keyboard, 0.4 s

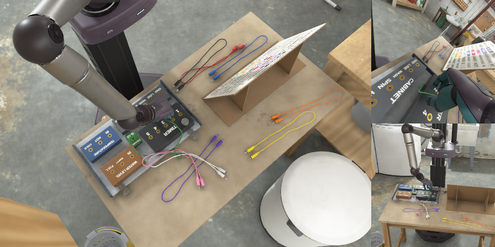R -148 1084 483, 0 100 0, 65 0 76, 9, tips 15 30 124, 15 65 126, 6 44 74, -10 40 66, -21 39 60. Base. Camera 1149, -5 92 38, 100 5 0

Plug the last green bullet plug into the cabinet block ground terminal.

> f4
